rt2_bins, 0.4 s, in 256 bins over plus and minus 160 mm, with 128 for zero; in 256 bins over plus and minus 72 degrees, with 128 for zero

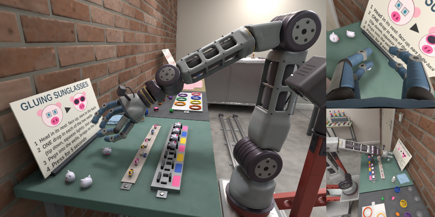R 795 160 83, 76 31 -56, 59 -69 42, 37, tips 18 -27 147, 18 27 147, -18 27 146, -18 -27 146. Camera 522 652 332, 17 -93 -32, -98 -18 1

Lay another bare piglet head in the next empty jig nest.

0 126 131 131 150 112 87 179 128 128 128 128 128 128 128 128 128 128 128 128
